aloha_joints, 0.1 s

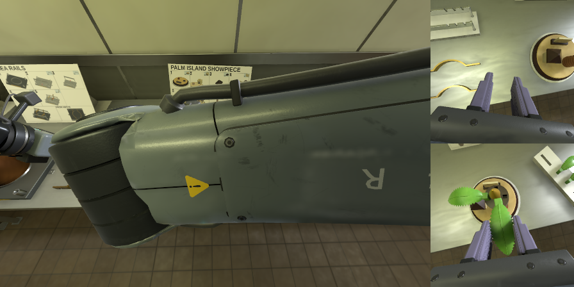R joints 142 0 -105 107 -71 22 20, 424 54 292, 43 -4 -90, -7 -100 1, 36. L joints 152 74 -126 118 -79 14 -65, 467 377 284, 43 -15 -89, -32 -95 0, 32. Torso joints 554. Base. Camera 231 -1 635, 56 -1 -83, -2 -100 0
[2.654, 1.290, -2.205, 2.060, -1.376, 0.245, -1.127, 0.34, 2.478, -0.001, -1.824, 1.862, -1.232, 0.385, 0.353, 0.39, 0.554, 0.000, 0.000, 0.000]

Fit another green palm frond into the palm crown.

[2.654, 1.290, -2.205, 2.060, -1.375, 0.246, -1.127, 0.34, 2.494, -0.075, -1.861, 1.802, -1.217, 0.420, 0.433, 0.32, 0.553, 0.000, 0.000, 0.000]
